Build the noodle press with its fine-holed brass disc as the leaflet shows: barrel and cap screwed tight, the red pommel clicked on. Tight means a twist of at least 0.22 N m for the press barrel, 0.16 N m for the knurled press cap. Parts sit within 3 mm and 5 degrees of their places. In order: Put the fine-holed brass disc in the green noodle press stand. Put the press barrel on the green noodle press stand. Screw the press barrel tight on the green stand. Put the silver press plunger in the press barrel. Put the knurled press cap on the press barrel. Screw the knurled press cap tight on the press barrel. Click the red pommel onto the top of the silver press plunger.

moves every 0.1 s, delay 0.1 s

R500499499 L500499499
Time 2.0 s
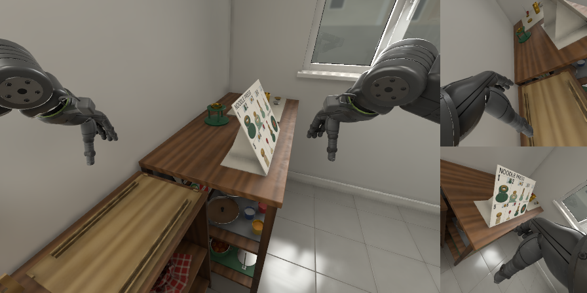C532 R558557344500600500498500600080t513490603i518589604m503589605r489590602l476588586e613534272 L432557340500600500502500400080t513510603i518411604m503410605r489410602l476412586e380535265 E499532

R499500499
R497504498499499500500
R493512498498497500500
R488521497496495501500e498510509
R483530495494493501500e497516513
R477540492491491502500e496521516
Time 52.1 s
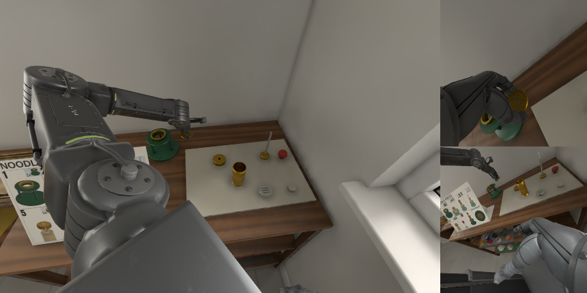C547 R532622249411542484502539592080t513490603i518589604m503589605r489590602l476588586e579607160 L462635394500600499521500402045t514489605i517431605m503431606r490437602l477436592e417551331 E550547

L450498511
L446498511
L446499511
L448500511501500500500
L455502509
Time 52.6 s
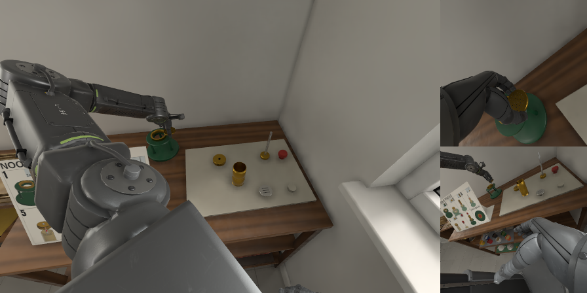C547 R532622249411542484502539592080t513490603i518589604m503589605r489590602l476588586e579607160 L444635399500600499521499402045t514489605i517431605m503431606r490437602l477436592e413547326 E550547

L464504507
L475506505t499487498m501505499
L485507502
hold
hold
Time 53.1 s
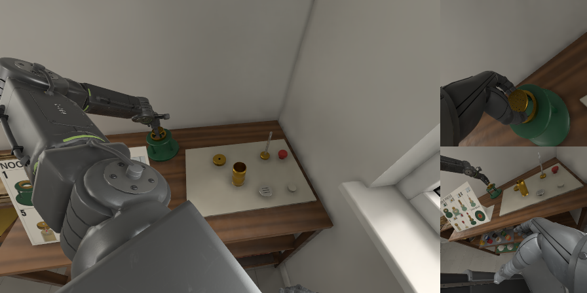C547 R532622249411542484502539592080t513490603i518589604m503589605r489590602l476588586e579607160 L430637402500600500521500402045t513489604i517431605m504431606r490437602l477436592e412545325 E550547

L499500499
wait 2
L500501499
L500503499
L499505499
L499506498
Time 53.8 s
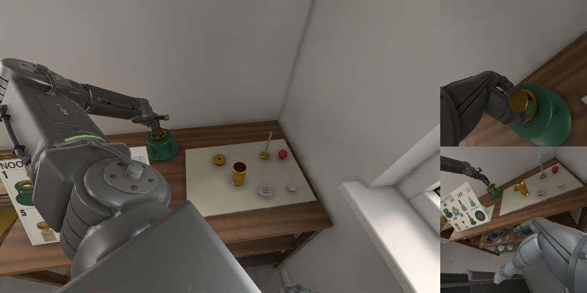C547 R532622249411542484502539592080t513490603i518589604m503589605r489590602l476588586e579607160 L430638402500600500521500402045t513489604i517431605m504431606r490437602l477436592e413546326 E550547

L499506498
L500504498
L500502499
hold
hold
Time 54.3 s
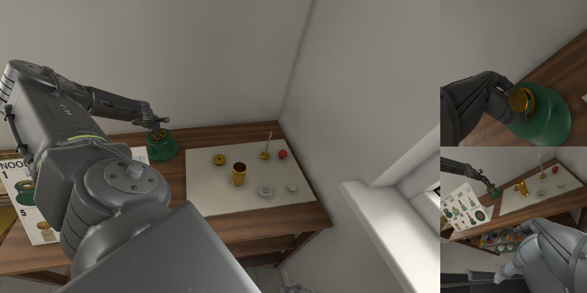C547 R532622249411542484502539592080t513490603i518589604m503589605r489590602l476588586e579607160 L429641402500600500521500402045t513489604i517431605m504431606r490437602l477436592e413547327 E550547

hold
Lt500493500i500504500m500502500
Lt500499500i500500501m500501500
Lt500501500i500499500m500499500r500499500l500499500
L500498498t500501500i500498500m500498500r500498500l500498500
L500493498500501500500t500502500m500497500r500497500l500497500
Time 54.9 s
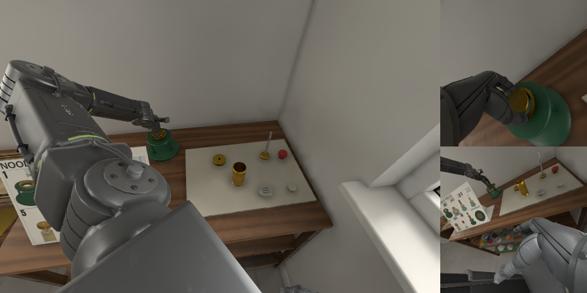C547 R532622249411542484502539592080t513490603i518589604m503589605r489590602l476588586e579607160 L429641402500600500521500402048t513491605i518430606m504431606r490437602l477435592e413547327 E550547

L502485497500502500500t500502500i500497500m500497500r500496500l500496500
L511479492500504500500t500508500i500492500m500492500r500487500l500489499
L524477486500506499500t500509500i500492500m500492500r500486500l500488498
L540481477500509499500
L553486471500510500500l500496499e493496491
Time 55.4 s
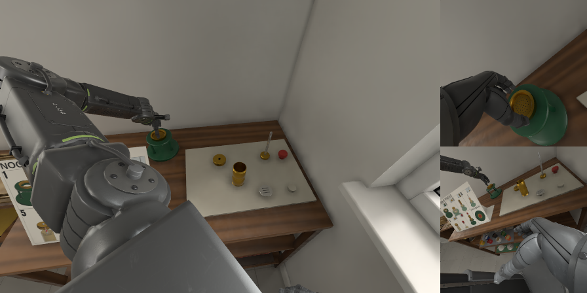C547 R533622249411542484502539592080t513490603i518589604m503589605r489590602l476588586e579607160 L432636400500600500517500402063t513498605i518422606m503423606r489424602l477424591e412544324 E550547

L560491467500511500500e496503496
L564494466500512500500
L565496465500512499500
L565498464500512499500t500499500
L565498464500512499500
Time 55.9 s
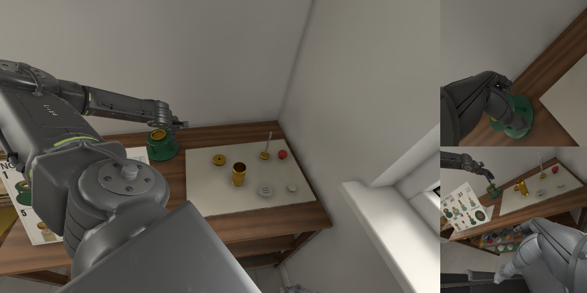C547 R532622249411542484502539592080t513490603i518589604m503589605r489590602l476588586e579607160 L456632388500600500502500400068t513502605i518421606m503420606r489420602l477420590e410545323 E550547

L566498464500512499500
L565498464500511500500
L565498464499511500500
L565498464500511500500
L565499464500512499500
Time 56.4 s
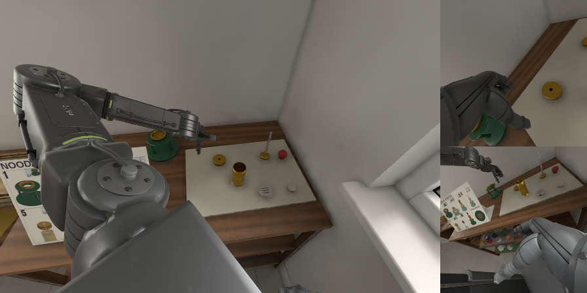C547 R532622249411542484502539592080t513490603i518589604m503589605r489590602l476588586e579607160 L482632374500600500486500401067t513501605i518421606m503420606r489420602l477420590e416550330 E550547

L565500464500512499500
L563501465500512499500
L556503468499510500500
L546505474500509500500
L532507481500506500500
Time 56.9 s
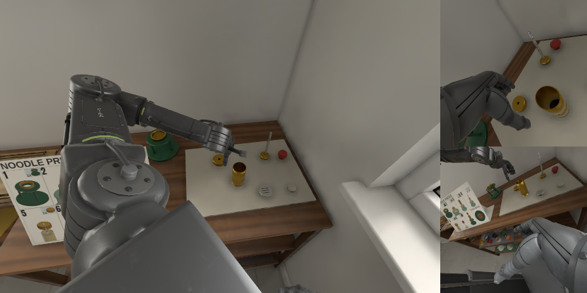C547 R532622249411542484502539592080t513490603i518589604m503589605r489590602l476588586e578607160 L508633360500600500471500404067t513501605i518421606m503420606r489420602l477420590e430560340 E550547

L520508488500504499500
L510506493
hold
hold
hold
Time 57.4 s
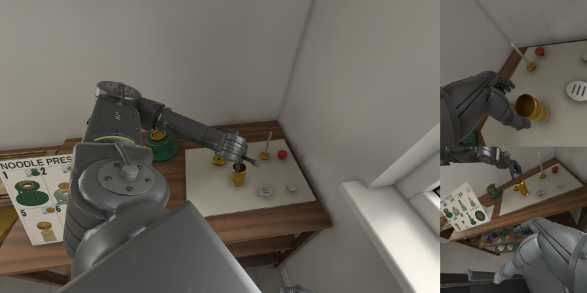C547 R532622249411542484502539592080t513490603i518589604m503589605r489590602l476588586e578607160 L517635356500600500465500406067t513501605i518421606m503420606r489420602l477420590e437565343 E550547

hold
Le502496502
Le504493503
Le505490504
Le506486505
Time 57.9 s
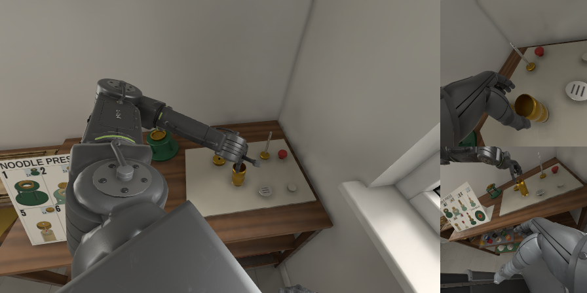C547 R532622249411542484502539592080t513490603i518589604m503589605r489590602l476588586e578607160 L517635356501600500465500406067t513501605i518421606m503420606r489420602l477420590e438564343 E550547

Le506485505
Le508485505
Le509485505
Le508484505
hold
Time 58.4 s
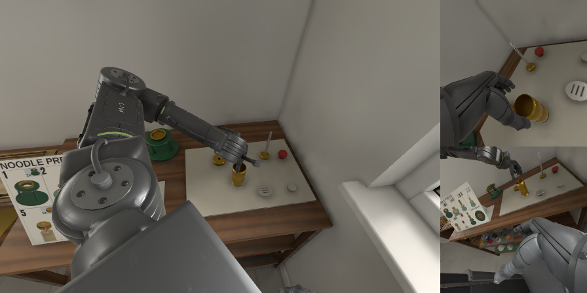C547 R532622249411542484502539592080t513490603i518589604m503589605r489590602l476588586e578607160 L517635356501600500465500406067t513501605i518421606m503420606r489420602l477420590e441558345 E550547

hold
hold
L499499499
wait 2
L500503499
L500508499
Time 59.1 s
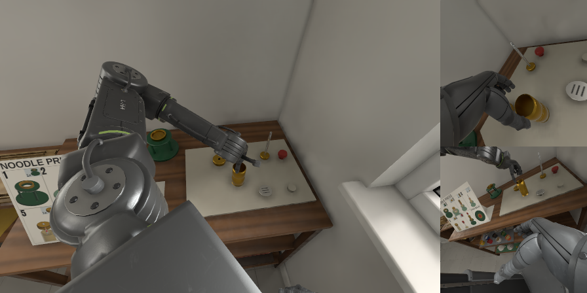C547 R532622249411542484502539592080t513490603i518589604m503589605r489590602l476588586e578607160 L517635356501600500465500406067t513501605i518421606m503420606r489420602l477420590e442556346 E550547

L499514499500500501500
L499518499
L500519500e508510502
L500518499e507512501
L499514499e505511500
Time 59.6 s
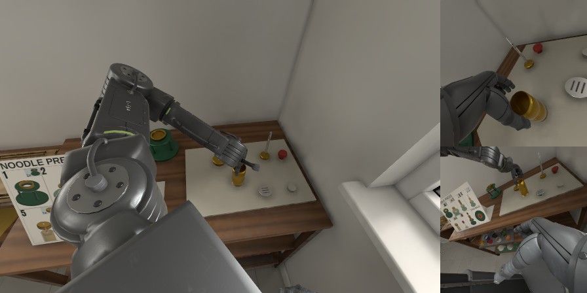C547 R532622249411542484502539592080t513490603i518589604m503589605r489590602l476588586e578607160 L517640356500600500465500406067t513501605i518421606m503420606r489420602l477420590e445557347 E550547

L500509499e501507500
L499505498
hold
L500500499
hold
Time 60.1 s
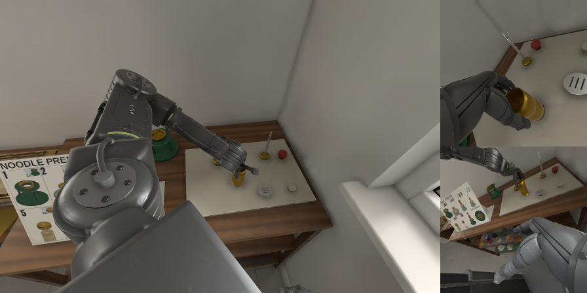C547 R532622249411542484502539592080t513490603i518589604m503589605r489590602l476588586e578607160 L517645356500600500465500406067t513501605i518421606m503420606r489420602l477420590e445560347 E550547

hold
Lt500496500i500504500m500504500r500506500l500505502
hold
Lt500496500i500504500m500504500r500506500l500505501
Lt499496500i500504500m500505500r500505500l500505500
Lt499496500i500504500r500505500l500504500
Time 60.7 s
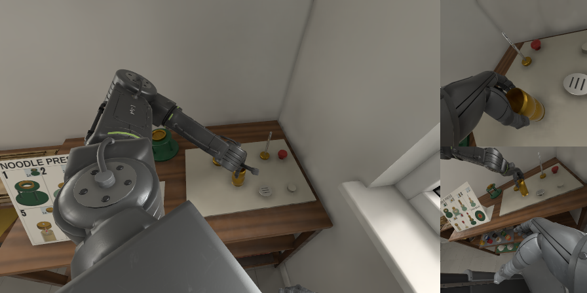C547 R532622249411542484502539592080t513490603i518589604m503589605r489590602l476588586e578607160 L517645356500600500465500406059t513497605i518425605m504425606r490427602l477427592e445561347 E550547

Lt500496500i500504500m500505500r500505500l500505500
Lt500496500i500504500m500505500r500505500l500505500
Lt500496500i500504500m500505500r500505500l500504500
Lt500501500i500505500m500506500r500505500l500504500
Li500505500m500501499r500505500l500505500
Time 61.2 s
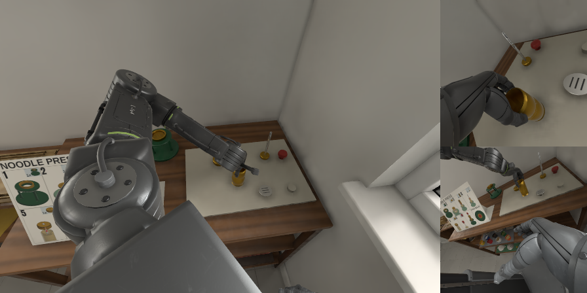C547 R532622249411542484502539592080t513490603i518589604m503589605r489590602l476588586e578607160 L517645356500600500465500406049t512492605i518431605m504431606r490434602l477434592e445561347 E550547

Lt501490500i500504500m500503499r500502500l500501500
Lt501478497i500507499m500504499
Lt502470494i500512498m500507498
Lm500508498
L500497500t502472494i499517497m500512498r500502500l500502500
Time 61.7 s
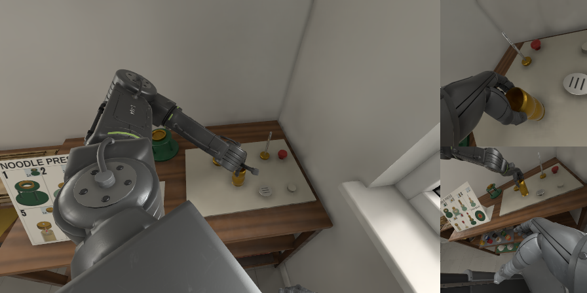C547 R532622249411542484502539592080t513490603i518589604m503589605r489590602l476588586e578607160 L517645356500600500465500406045t513489604i518431605m503432605r490437602l477436592e445561347 E550547

L500493500501498500500t502473494
L496486501501495500500
L489477504500492500500
L477472510500488500500
L464469517500484500500
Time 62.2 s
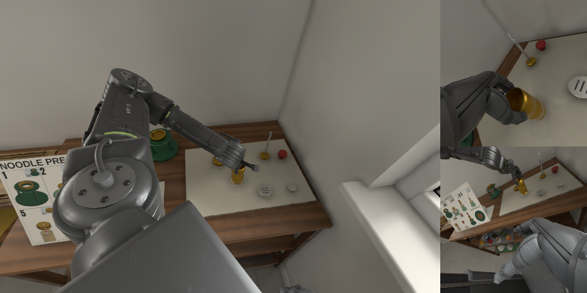C547 R532622249411542484502539592080t513490603i518589604m503589605r489590602l476588586e578607159 L515641356500600500471500404044t513490605i517432605m503433606r490439602l477438592e443560346 E550547

L453471523500480500500
L445473528500478500500
L440475530500477500500
L438477531501476501500
L437477531501476501500
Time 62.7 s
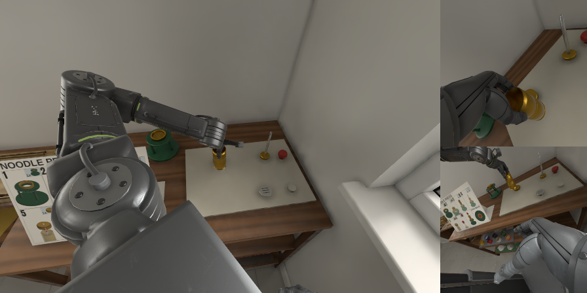C547 R532622249411542484502539592080t513490603i518589604m503589605r489590602l476588586e578607159 L495630367500600500499500400044t513490605i517432605m503433606r490439602l477438592e427556338 E550547

L437478531501476501500t500472493m501511497e466500470
L437478532500476501500e469502472
L437478531500476500500
L437479531500476500500e481498480
L437479531501476500500t501473494r500503499e485490485
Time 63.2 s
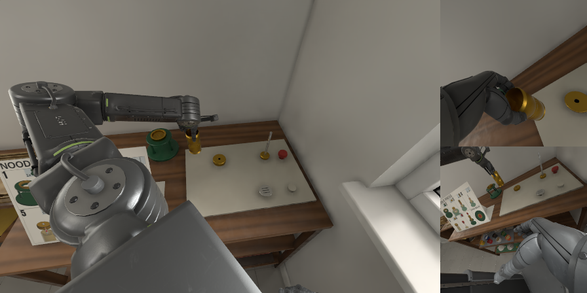C547 R532622249411542484502539592080t513490603i518589604m503589605r489590602l476588586e579607160 L472622380500600500529500404044t512489605i518432605m503432606r490439602l477438592e413556326 E550547

Re500500500 L437479531501476501500e491484490
L437479532501476501500e496480493
L438482531501477501500e499482498
L440486531501478501500e502488502
L447494527501480501500e504492504
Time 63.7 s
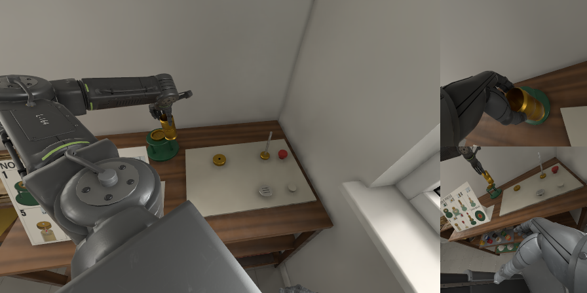C547 R532622249411542484502539592080t513490603i518589604m503589605r489590602l476588586e579607160 L447615393500600499559499419044t512489605i518432605m503433606r489440601l477438592e409550322 E550547

L456504522501483501500e506498507
L469510515501487501500e508502510
L482513508501491501500e507505509
L492510503501494501500e505504506
Le503501503
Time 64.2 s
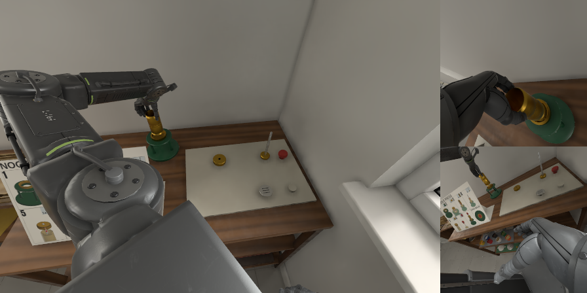C547 R533622249411542484502539592080t513490603i518589604m503589605r489590602l476588586e579607159 L429618402499600500576500435044t512489605i518432605m503433606r489440601l477438592e411549324 E550547

hold
hold
L500498498500500500500
hold
hold
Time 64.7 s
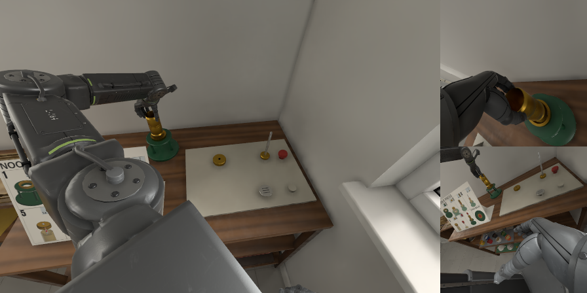C547 R532622249411542484502539592080t513490603i518589604m503589605r489590602l476588586e579607159 L429619402499600500577501437044t512489605i518432605m503433606r489440601l477438592e412549325 E550547

L501498497
L502498496
L502500496
L501502497
L500503498
L500504499t502472493r500501500
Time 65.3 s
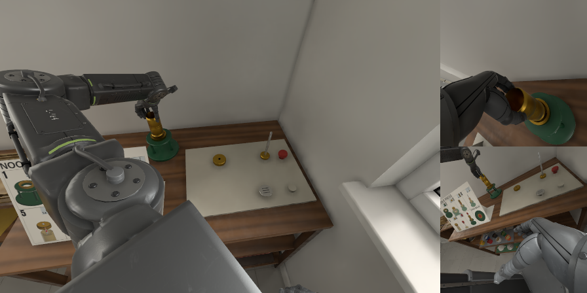C547 R532622249411542484502539592080t513490603i518589604m503589605r489590602l476588586e579607159 L430619402499600500577501437044t512489605i518432605m503433606r489440601l477438592e412549325 E550547

L500504499
L500504498
L500503498
L500503498
L500497498
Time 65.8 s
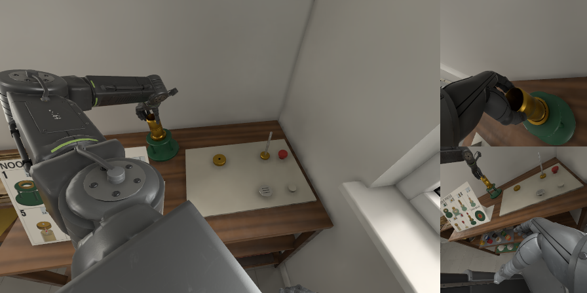C547 R533622249411542484502539592080t513490603i518589604m503589605r489590602l476588586e579607159 L429622402499600500577501437044t512489604i518432605m503432606r489440602l477438592e412550325 E550547

hold
hold
hold
hold
hold
L501497499500511500500t502474494m501512497
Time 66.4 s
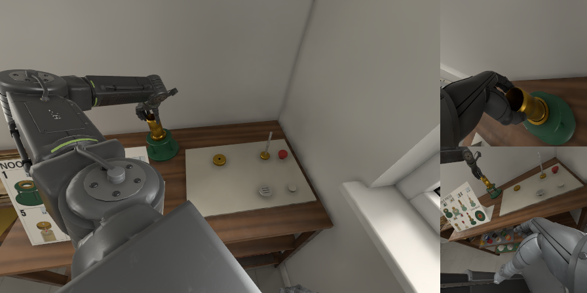C547 R533622249411542484502539592080t513490603i518589604m503589605r489590602l476588586e579607159 L429622402499600500577501437044t512489604i518432605m503432606r489440602l477438592e412550325 E550547

L501497499500524500500
L500497499500543500500t502475495i499516498
L500498498500556499500t502476495m501511498
L500498498500561499500
L500498498500559499500
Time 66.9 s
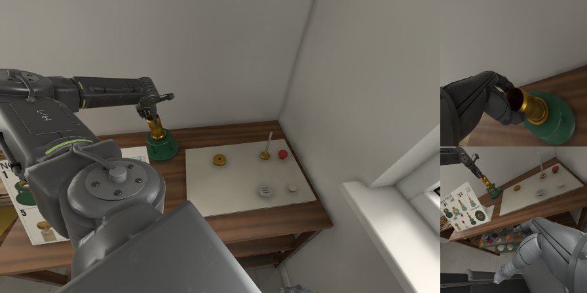C547 R533622249411542484502539592080t513490603i518589604m503589605r489590602l476588586e579607160 L429622402499600499548500412044t512489604i517432605m503432606r489440602l477438592e408547320 E550547

L500498498501555499500t502477495
L500498499502550500500
L499497500502547500500
L499498500501547500500
L500498500500554499500
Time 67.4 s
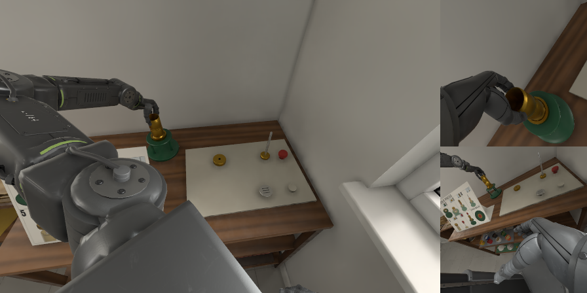C547 R533622249411542484502539592080t513490603i518589604m503589605r489590602l476588586e579607159 L429622402499600499473499404044t513489604i517431605m504432606r489440602l477438592e405545315 E550547

L501499500500561498500t499477496i500515498m500510498r500502500
L501499500500567498500
L502499499500568497500t497478496r500501500
L501498499500559498500r500499500
L501497500501546499500
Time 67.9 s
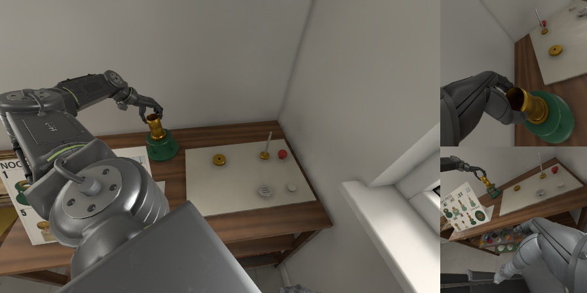C547 R532622249411543484502538592080t513490603i518589604m503589605r489590602l476588586e579607160 L429622403499600499411499454044t514489605i517431605m503433606r489442602l477438592e411558325 E550547

L501496501501529500500
L501496501501515500500r501502500
hold
hold
Lr500499500
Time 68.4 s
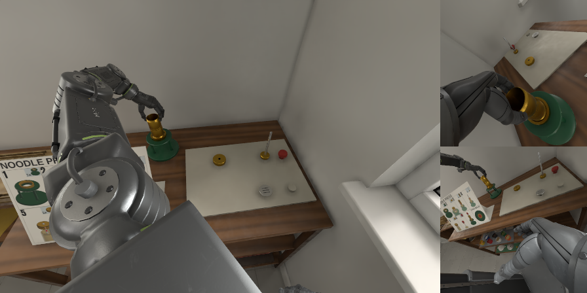C547 R532622249411542484502539592080t513490603i518589604m503589605r489590602l476588586e579607160 L429622403501600501400501495044t514490605i518432605m503433606r490442602l477438592e425557337 E550547

hold
hold
L500498499500500500500
Lt497477496r500501500
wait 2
L501499499t498486498i499509499m501506499
L501499499499499500500t500498500i500502500m500501500
L501499498499496500500t500501500i500499500m500499500r500499500l500499500
L501499497499492500500t500501500i500498500m500498500r500497500l500498500
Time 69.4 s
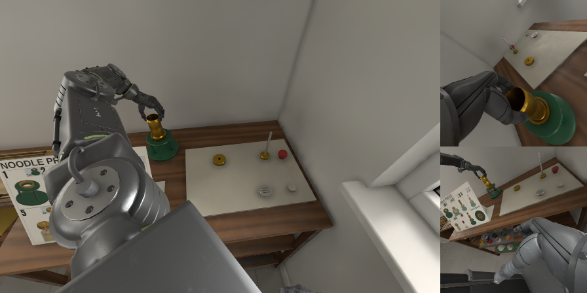C547 R532622249411542484502539592080t513490603i518589604m503589605r489590602l476588586e579607160 L429622403500600501400501495046t515491605i518431606m504433606r490442602l477438592e426557337 E550547

L501499497500484500500t499501500i500498500m500498500l500497500
L501499497500475500500t500502500i500497500m500497500r500496500l500497500
L501498498500460500500t500506500i500493500m500493500r500489500l500490500
L500497499501447500500t499506500i500495500r500486500l500489500
L500496499502438500500t499503500i500498500m500496499r500489500l501493499
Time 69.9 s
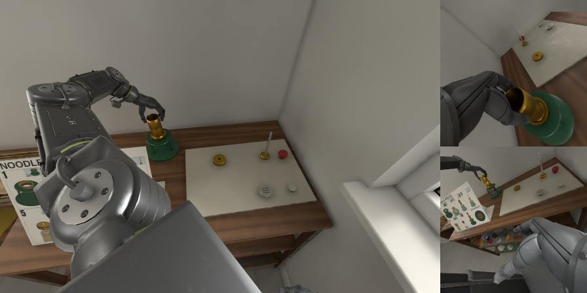C547 R533622249411542484502539592080t513490603i518589604m503589605r489590602l476588586e579607159 L430623402499600499405499469055t514495605i518427606m504428606r490435602l477432592e415558328 E550547

L500495499502435500500l500497499
L501494499503441499500t499499500r500498500l500498499
L502495499503448499500
L504497498502453499500
L505500498501455498500
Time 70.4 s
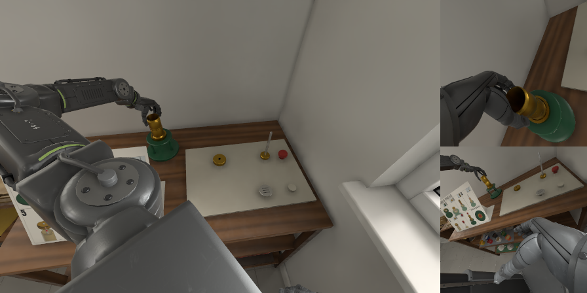C547 R533622249411542484502539592080t513490603i518589604m503589605r489590602l476588586e579607160 L429622403498600499460498408060t513498605i518424606m504424605r490424602l477426592e405548316 E550547

L504500498501454498500
L502499500502451499500
L500498501502444501500
L499498501502439501500
L499498500502435501500
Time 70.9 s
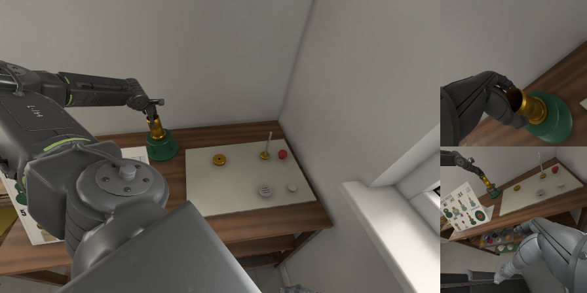C547 R532622249411542484502539592080t513490603i518589604m503589605r489590602l476588586e579607160 L430622402500600498518498402060t512497605i518424606m504424605r490424602l478426592e408543319 E550547

L500498500501436502500
L500499498500443502500
L500499498500456501500
L500499497500472501500
hold
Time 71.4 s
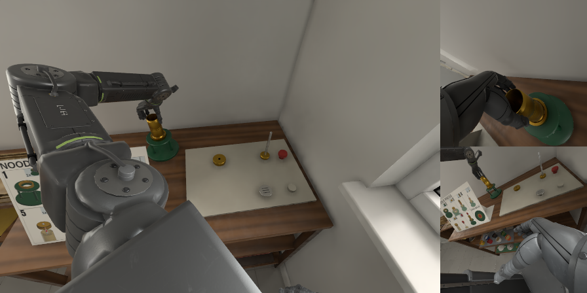C547 R532622249411542484502539592080t513490603i518589604m503589605r489590602l476588586e579607160 L429622403500600500588500453060t512497605i518424606m504424605r490424602l478426592e416549329 E550547

hold
hold
hold
L499501499m500501500r500501500l499499500
L499502499500501500500t500496500i500504500m500505500r500505500l499503500
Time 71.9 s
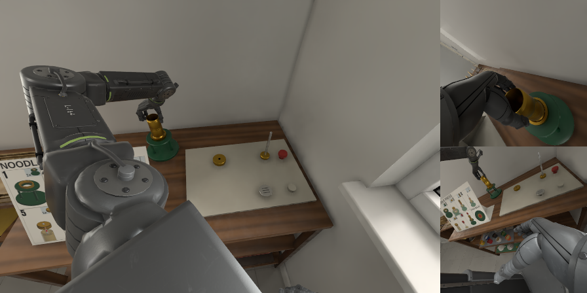C547 R532622249411542484502539592080t513490603i518589604m503589605r489590602l476588586e579607160 L430622402499600500593501464060t512497605i518424606m504424605r490424602l478426592e418550331 E550547

L499501498500502500500
L499500498i500504500m500505500r500505500l500503500
L499499498500503500500t500496500i500504500m500505500r500505500l500503500
L500499499500504500500i500504500m500505500r500505500l500504500
L500499499500509500500t500496500i500504500m500502500r500505500
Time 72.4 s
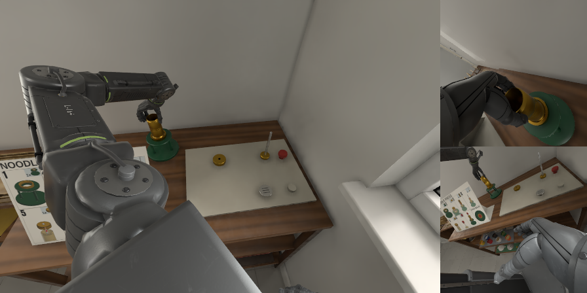C547 R532622249411542484502539592080t513490603i518589604m503589605r489590602l476588586e579607160 L429622402499600500592501461049t513493605i518430606m504431605r490432602l477431592e418550331 E550547

L500499498500515500500t500501500i499500500l500503500
L500499498500527500500t500492499i500504499m500502499
L500499498500539500500t501483498i500508499m500505499
L500499498500553499500t501477497i500511499m500507499
L500499498500562499500
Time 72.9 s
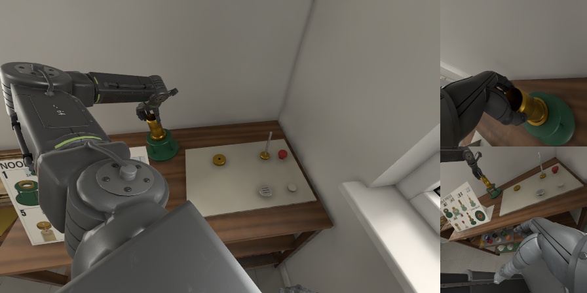C547 R532622249411542484502539592080t513490603i518589604m503589605r489590602l476588586e579607160 L429623402499600500574501433046t513490605i518432605m503432605r490436602l477435592e414547327 E550547

L500499498500567499500t501477495i499513498m500510498r500503500l500503500e482482475
L500500497500567499500
L499499498501560499500m501510498
L498498499502551500500t500479496i500515498
L498498501503543500500t499480496m502512498r500503499
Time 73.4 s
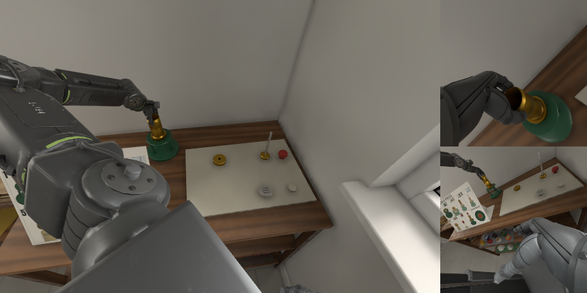C547 R533622249411543484502539592080t513490603i518589604m503589605r489590602l476588586e579607160 L430623402500600498502498400044t514488604i517430605m502431605r490437602l477437592e408540319 E550547

L498498501502541500500
L499499500501548499500
L500499500500557499500i499514498m500509498
L501500500500565498500
L501500499500568498500
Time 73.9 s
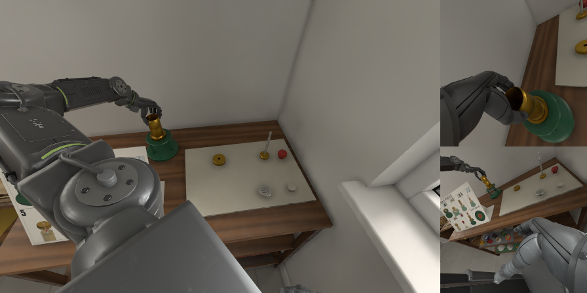C547 R532622249411542484502538592080t513490603i518589604m503589605r489590602l476588586e578607160 L428623402498600499434498425044t515489604i519432605m503432605r489440601l477438592e405551318 E550547

L501499500501561497500t497478495m501510498r500501500
L500498500501550498500
L500497501501533499500
L500497501501518500500
hold
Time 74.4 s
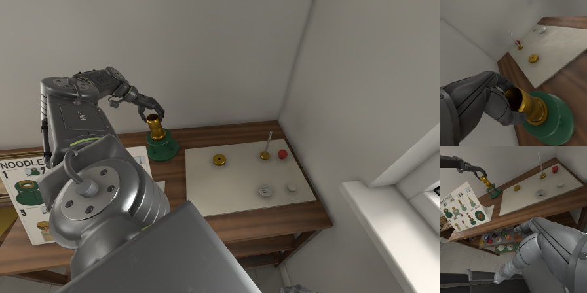C547 R532622249411542484502539592080t513490603i518589604m503589605r489590602l476588586e578607160 L429623402501600500401501486044t512489604i519432605m503432605r489440601l477438592e419557333 E550547

hold
hold
hold
L500499499
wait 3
L500499499
